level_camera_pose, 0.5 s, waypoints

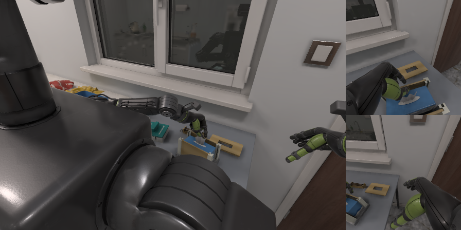R 378 338 378, -45 82 36, 62 -1 79, 96, tips 15 -12 123, 21 106 124, 4 106 125, -13 107 122, -28 104 102. L 145 438 551, 42 87 -25, -57 5 -82, 2, tips 15 -35 125, 16 -59 125, 6 -44 70, -10 -41 63, -21 -40 56. Base. Camera 541, 2 52 85, 100 -3 0
R594584345455582536562499579096t500500500i500500500m500500500r500500500l500500500 L536609388542587475443505418002t500500500i500500500m500500500r500500500l500500500 B500500500

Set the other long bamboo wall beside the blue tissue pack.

L536605388542587475443505418005t500502500m500500501
